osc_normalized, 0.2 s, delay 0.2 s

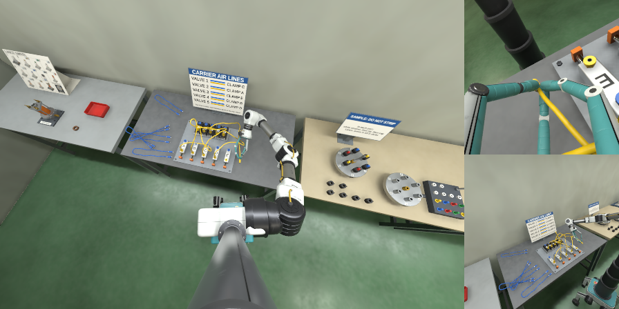R 415 -73 88, -78 28 -56, 63 38 -68, 2, tips 0 -11 199, 5 1 199, -2 6 198. Base. Head -2 69. Camera 34 -9 1138, 36 -1 -93, -4 -100 0

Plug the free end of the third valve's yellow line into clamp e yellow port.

[0.000, 0.002, -0.007, -0.108, -0.026, -0.015, 0.94, 0.000, 0.000, 0.000, 0.000, 0.000, 0.000, 0.000, 0.000, 0.000, 0.000, 0.000, 0.000, 0.000, 0.000]
